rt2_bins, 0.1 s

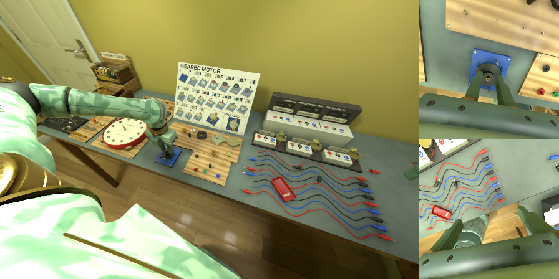R 518 -355 233, 0 0 -100, 0 -100 0, 110. L 381 385 45, 0 0 -100, 17 -98 0, 28. Base. Camera 148 39 530, 58 33 -74, 49 -87 0

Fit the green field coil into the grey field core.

0 128 128 128 128 128 128 0 142 124 131 128 128 128 189 128 128 128
